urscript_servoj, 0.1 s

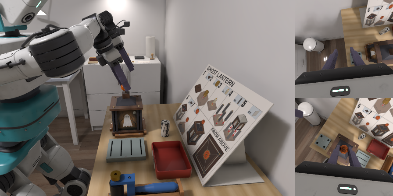R joints 105 10 -82 103 -95 87 65, 428 75 200, 34 20 -92, 49 -87 0, 35. L joints 106 74 -78 128 -93 96 61, 428 317 217, 44 6 -90, 13 -99 0, 52. Torso joints 291. Camera 542 -670 469, -3 92 -40, 100 3 0
servoj([1.8252, 0.1678, -1.4292, 1.7982, -1.6538, 1.5160, 1.1368]) # right
rq_move(186) # right
servoj([1.8555, 1.2873, -1.3695, 2.2369, -1.6169, 1.6767, 1.0609]) # left
rq_move(151) # left
set_torso([0.291])

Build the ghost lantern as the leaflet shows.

servoj([1.8104, 0.1706, -1.4428, 1.8100, -1.6722, 1.5035, 1.1449]) # right
rq_move(206) # right
